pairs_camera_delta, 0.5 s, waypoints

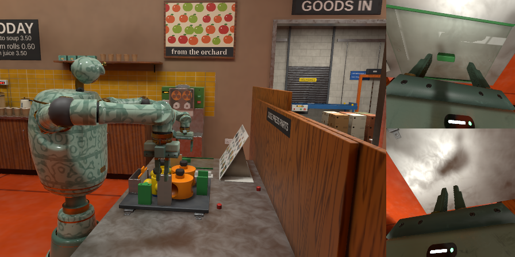R -103 162 927, -2 99 16, 100 3 -9, 16. L -59 141 1871, -2 98 17, -98 -6 19, 85. Base. Camera 1418, 2 -99 -17

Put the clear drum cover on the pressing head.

L: position x=+11 y=+28 z=+32 rotation rx=+0.8 ry=-5.7 rz=-1.2 | base forward=+0 left=+0 turn_left=+0.0
